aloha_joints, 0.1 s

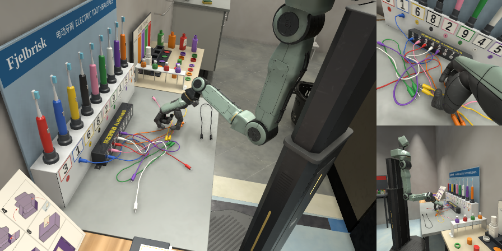R joints -1 -6 107 34 -80 -36, 459 147 35, -17 20 -97, 74 67 1, 12, tips 22 35 129, 23 78 130, 8 52 89, -13 48 79. Torso joints 716. Base. Camera -314 815 844, 55 -58 -60, -66 -75 11
[-0.016, -0.100, 1.864, 0.600, -1.403, -0.623, 0.10, 0.022, 0.035, 0.129, 0.023, 0.078, 0.130, 0.008, 0.052, 0.089, -0.013, 0.048, 0.079, 0.716, 0.000, 0.000, 0.000]

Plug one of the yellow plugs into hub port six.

[-0.019, -0.096, 1.864, 0.601, -1.408, -0.626, 0.14, 0.022, 0.031, 0.129, 0.022, 0.082, 0.130, 0.008, 0.052, 0.089, -0.013, 0.048, 0.079, 0.716, 0.000, 0.000, 0.000]
